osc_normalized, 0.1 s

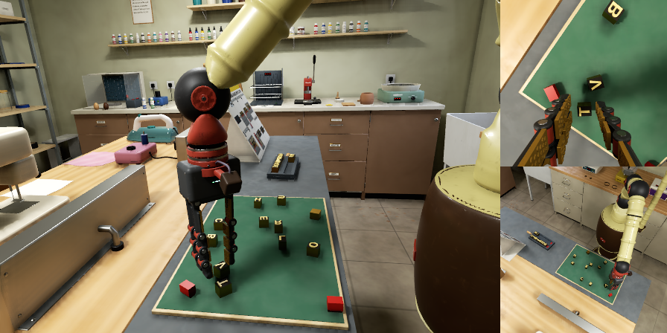R 523 372 74, -1 0 -100, -53 -85 0, 35. Base. Camera 246 771 400, 43 -84 -32, -89 -45 -4

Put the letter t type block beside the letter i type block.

[-0.029, 0.017, -0.032, 0.000, 0.001, 0.007, 0.46, 0.000, 0.000, 0.000]
